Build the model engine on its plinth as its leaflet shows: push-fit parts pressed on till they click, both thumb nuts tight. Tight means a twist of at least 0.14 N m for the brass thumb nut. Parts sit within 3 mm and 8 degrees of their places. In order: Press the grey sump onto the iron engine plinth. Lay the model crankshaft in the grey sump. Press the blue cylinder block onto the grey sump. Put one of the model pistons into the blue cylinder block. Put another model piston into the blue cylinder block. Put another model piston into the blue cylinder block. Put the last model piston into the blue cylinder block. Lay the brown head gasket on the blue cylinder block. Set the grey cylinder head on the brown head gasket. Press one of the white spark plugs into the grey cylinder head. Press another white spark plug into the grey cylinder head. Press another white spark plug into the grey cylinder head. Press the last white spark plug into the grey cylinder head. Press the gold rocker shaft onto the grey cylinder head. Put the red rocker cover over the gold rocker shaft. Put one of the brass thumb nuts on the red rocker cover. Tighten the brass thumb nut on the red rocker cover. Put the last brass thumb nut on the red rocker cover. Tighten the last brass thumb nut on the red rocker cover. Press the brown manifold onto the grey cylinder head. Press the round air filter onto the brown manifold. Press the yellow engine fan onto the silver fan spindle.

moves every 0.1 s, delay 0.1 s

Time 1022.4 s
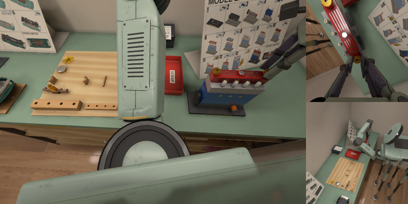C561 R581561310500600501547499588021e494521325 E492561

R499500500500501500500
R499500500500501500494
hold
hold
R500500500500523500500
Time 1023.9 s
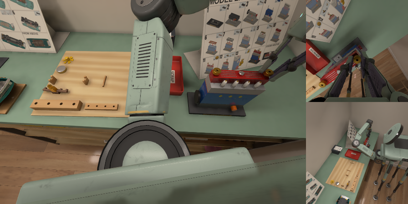C561 R580561310501600500568500427020e500536333 E492561

R500500499500554500500e499497498
R500500499500555500500e500500500
R500500499500554500500e502501501
R500500499500555500500e501499500
R500500498500555501500e501499499
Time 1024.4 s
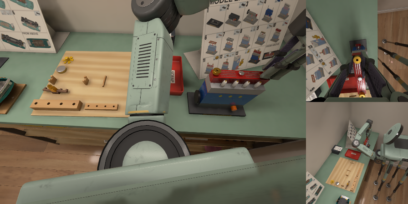C561 R580561310500600500472500404020e501536333 E492561

R500500498500554501500e501499499
R500500499499554500500e500498499
R499500499499554500500e500499500
R499500498500555500500e500499500
R499500498500554501500e501499499
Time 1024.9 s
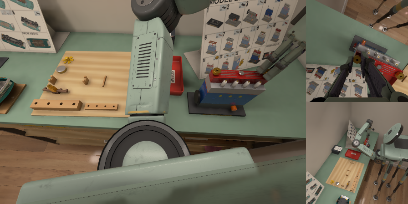C561 R580561310500600500404500474020e501536333 E492561

R499500499500555501500e502503501
R499500499499554501500e501500500
R499500499500555501500e498495498
R499500499500554500500e500500500
R499500499500554500500e500500500
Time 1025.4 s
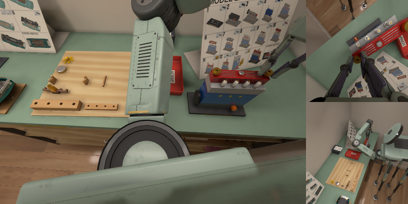C561 R581561310500600501429500570020e501535333 E492561

R499500499500554501500e504505502
R499500499500551501510
R499500500500534501508
R500500500500511500500
R500500500500481500500
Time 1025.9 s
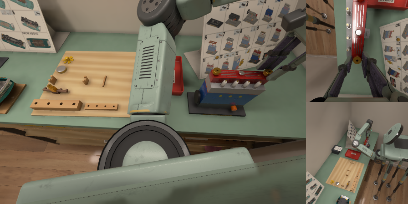C561 R580561310500600501501499600028e503540335 E492561

R500500500500457500500
R500499500500447500500
R500499500500446500500e486474488
R500500500500446500500
R500500500500444500500e492486492
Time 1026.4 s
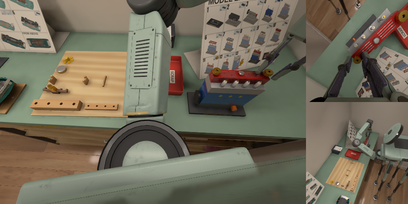C561 R580561310499600501427499568028e499531331 E492561

R500500500500445500500e498499499
R500500500500445499500e499501501
R500500500500446499500e499501501
R500500500500446500500e500503502
R500500500500445500500e499499499
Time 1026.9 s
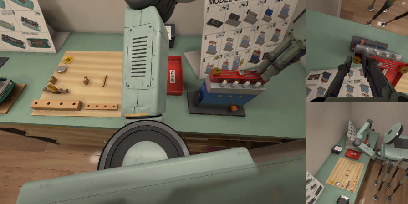C561 R580561310500600500405500470028e497527329 E492561

R500500500500446500500e498497498
R500500500500445500500e500501501
R500500500500445500500e501504502
R500500500500446500500e500502501
R500500500500446500500e499500500
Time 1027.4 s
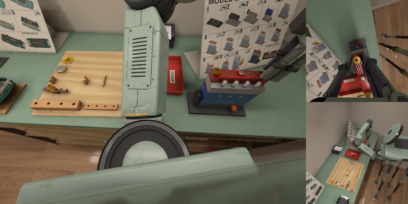C561 R580561310500600500477500403028e497527329 E492561

R500500500500445500500e499498499
R500500500500446500500e498498499
R500500500500445500500e499499500
R500500500500445500500e501502501
R500500500500445500500e502504502
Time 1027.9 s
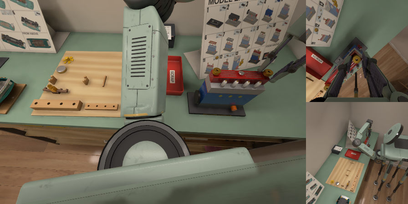C561 R580561310501600500572499431028e496527329 E492561

R500500500500445500500e499498499
R500500500500445500500e499498499
R500500500500445500500e501500500
R500500500500445500500e499497498
R500500500500445500500e500497498
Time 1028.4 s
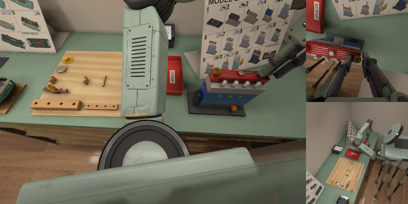C561 R580561310501600500596499528028e496527329 E492561

R500500500500446500500e497492495
R500500500500450500487
R500500500500470500500
R500500500500492500500
hold
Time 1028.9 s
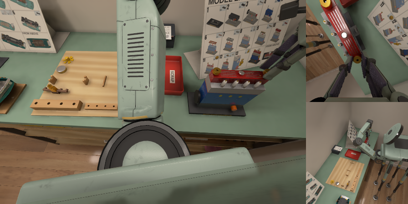C561 R581561310500600501549499587021e494521325 E492561

hold
hold
R500501500500500500494
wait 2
R499501500500523500500e505514509
R499501500500546500500
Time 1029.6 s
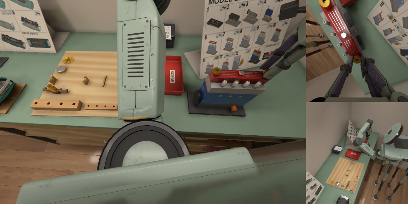C561 R580561310500600501554499584020e494521325 E492561

R500501500499554501500
R500500500500555501500e514527514
R500500499500555500500
R500500499500554500500e507513506
R500500499500555500500e500501501
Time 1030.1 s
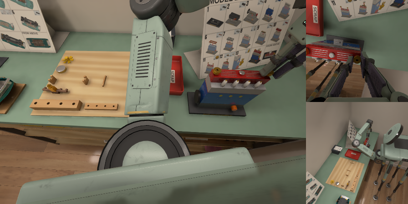C561 R580561310500600501600500499020e500534333 E492561

R500500499499554500500e500502501
R500500499499554500500e500500500
R500500499500555500500e501502501
R500500499500554500500e501502501
R500500499500555500500e499498499
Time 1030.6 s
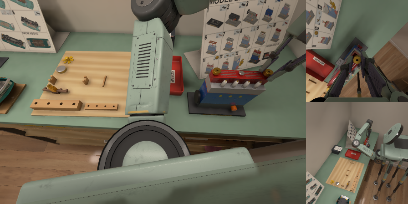C561 R580561310501600500551500414020e500536333 E492561

R500500499500555500500e500500500
R500500499500554500500e501501500
R500500499499555501500e499496498
R500500499500554501500e501499500
R500500498500554500500e502501501
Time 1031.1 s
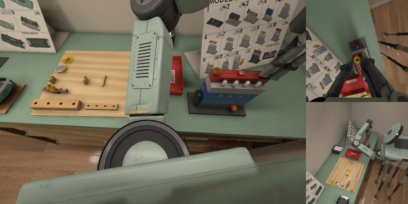C561 R580561310500600500453500412020e500535333 E492561

R500500499499555500500e500500500
R499500499499555500500e500500500
R499500499500554500500e500500500
R499500499500554501500e500498499
R499500499500554501500e502501500
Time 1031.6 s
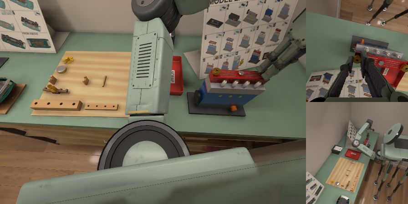C561 R580561310500600500400500495020e501536333 E492561

R499500499500554500500e501500500
R499500499500554500500e499497499
R499500499500554501500e501500500
R499500499500555501500e500499499
R499500499500555501500e503505502
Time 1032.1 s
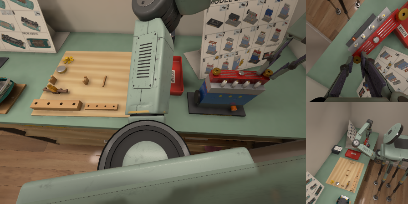C561 R580561310500600500444500583020e501536333 E492561

R499500499500552500510
R499500500500533500508
R500500500500511501500
R501500499500481501500
R500500499500457500500
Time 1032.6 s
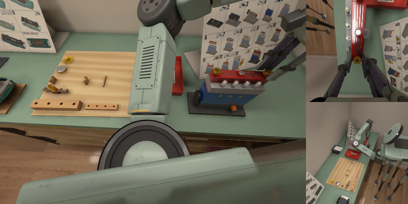C561 R580561310500600501497499600028e504540335 E492561

R499499500500446500500
R500499501500444500500e485473487
R500500500500445500500
R500500500500445499500e492487493
R500500500500446499500e498499500
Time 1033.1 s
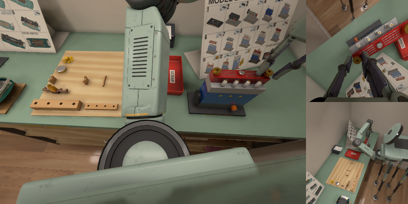C561 R580561310499600500414499551028e497527329 E492561

R500500501500446500500e500501501
R500500500500445500500e500501500
R500500500500446500500e501503502
R500500500500445500500e499499500
R500500500500444500500e498498499
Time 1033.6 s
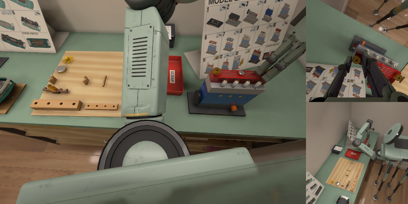C561 R580561310499600500408499462028e497527329 E492561

R500500500500445500500e499501500
R500500500500445500500e501503502
R500500500500446500500e499498499
R500500500500444500500e498498499
R500500500500446500500e500501500
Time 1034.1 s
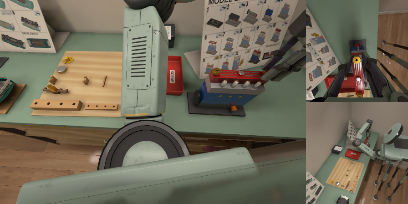C561 R580561310500600499497499400028e496527329 E492561

R500500500500445500500e500501500
R500500500500445500500e500500500
R500500500500445500500e501502501
R500500500500445500500e502503502
R500500500500445500500e500498499
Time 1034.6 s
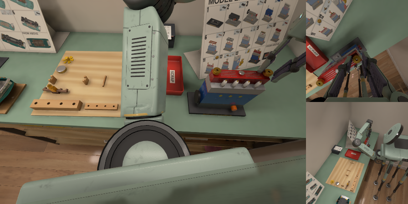C561 R580561310501600500579499438028e496527329 E492561

R500500500500446500500e500498499
R500500500500445501500e501501500
R500500500500445500500e500497498
R500500500500445500500e499497498
R499500500500446500500e497491495
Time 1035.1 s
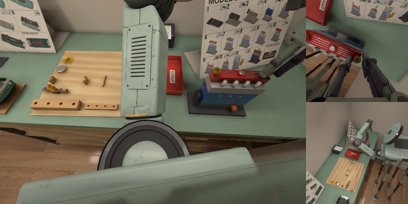C561 R580561310501600501588499547028e496526329 E492561

R500501500500450500488
R500500500500471500500
R500500500500492500500
hold
hold
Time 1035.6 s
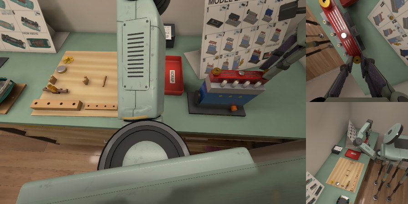C561 R580561310500600501549499587020e494521325 E492561

R500500499500524500494e505514509
R500500499500547500500
R500500499499554500500
R500500499499554500500e513527514
R500500499500555500500
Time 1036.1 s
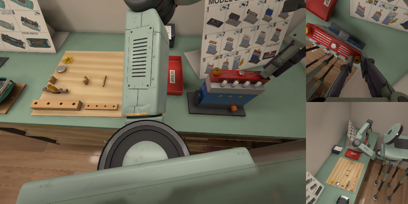C561 R580561310500600501587499549020e497529330 E492561

R500500499500555500500e508513506
R500500499500555500500e501501501
R500500499500555500500e501502501
R500500499500555500500e501501500
R500500499499555500500e502503501
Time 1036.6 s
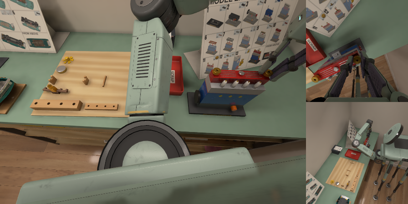C561 R580561310501600500581500442020e500536333 E492561

R500500499500556500500e501500500
R500500499500555500500e499497499
R500500499500555500500e501500500
R500500499500556501500e502501500
R500500499500555501500e499496498
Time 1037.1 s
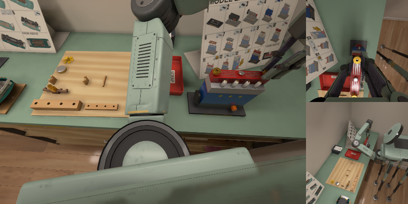C561 R580561310501600500502500400020e500536334 E492561

R499500499500555500500e500499500
R499500499499555500500e501502501
R499500499500556501500e501500500
R499500499500554501500e501499499
R499500499500555501500e500498499
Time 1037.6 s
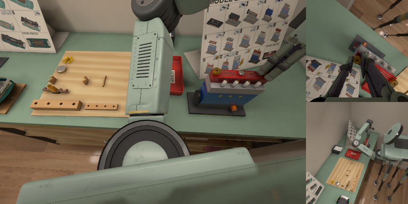C561 R580561310500600500410500456020e501536333 E492561

R499500499500555500500e500499500
R499500499500556500500e502502501
R499500499500554501500e501501500
R499500499500554501500e499496498
R499500500500555501500e501500500
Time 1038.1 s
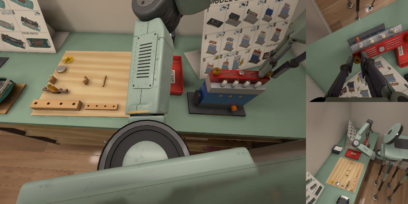C561 R580561310500600500416500554020e501536333 E492561

R499500500500555501500e501500500
R500500500500556501500e504505502
R500500500500551500510
R500500500500534500508
R500500500500510500500
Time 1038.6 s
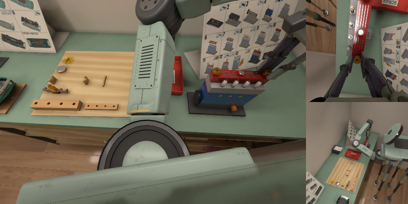C561 R580561310500600500498500600024e503539335 E492561

R500499499500481500500
R500500499500457500500
R500500500500447500500
R500500501500445500500e486474488
R499500500500445500500
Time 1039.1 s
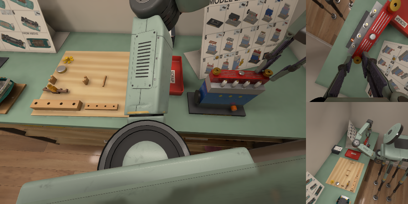C561 R580561310500600500443499582028e500534333 E492561

R499499500500446500500e493487493
R500499500500446500500e499499499
R501500500500446499500e500501501
R500500500500446500500e499500500
R500500500500445500500e499500500
